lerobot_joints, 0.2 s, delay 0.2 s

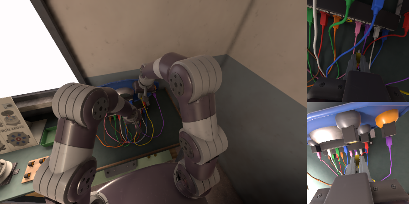R joints -9 17 3 104 9 35 5, 510 -99 202, 33 15 -93, -1 -99 -16, 12. L joints -33 31 6 114 -24 10 57, 440 -35 59, 31 -12 -94, 2 -99 13, 12. Torso joints 645. Base. Camera 19 -24 699, 63 -19 -75, -29 -96 0
{"right_j1.pos": -8.9, "right_j2.pos": 17.4, "right_j3.pos": 2.8, "right_j4.pos": 104.5, "right_j5.pos": 9.3, "right_j6.pos": 34.8, "right_j7.pos": 4.6, "right_grip.pos": 12, "left_j1.pos": -32.6, "left_j2.pos": 30.6, "left_j3.pos": 6.4, "left_j4.pos": 114.3, "left_j5.pos": -23.6, "left_j6.pos": 10.1, "left_j7.pos": 57.5, "left_grip.pos": 12, "t1.pos": 645.2, "forward.pos": 0.0, "left.pos": 0.0, "turn_left.pos": 0.0}

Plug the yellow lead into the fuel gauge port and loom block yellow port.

{"right_j1.pos": -8.6, "right_j2.pos": 18.2, "right_j3.pos": 2.8, "right_j4.pos": 103.5, "right_j5.pos": 10.0, "right_j6.pos": 34.5, "right_j7.pos": 3.5, "right_grip.pos": 0, "left_j1.pos": -25.9, "left_j2.pos": 35.6, "left_j3.pos": 2.5, "left_j4.pos": 113.9, "left_j5.pos": -10.0, "left_j6.pos": 7.0, "left_j7.pos": 37.5, "left_grip.pos": 0, "t1.pos": 645.3, "forward.pos": 0.2, "left.pos": 0.0, "turn_left.pos": 0.0}
